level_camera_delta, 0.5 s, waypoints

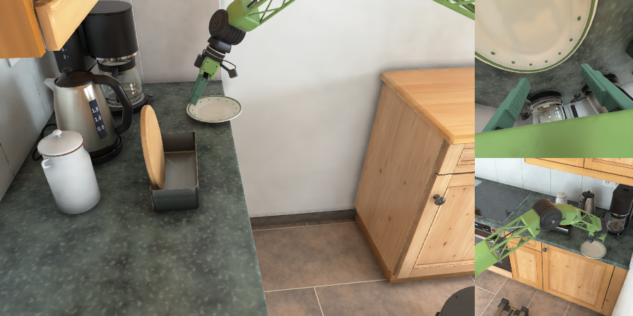R -142 554 1128, -47 87 -16, 8 -14 -99, 95. Base. Camera 626, 0 58 81, 100 0 0

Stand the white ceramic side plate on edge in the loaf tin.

R561470511462520510475 B500500500
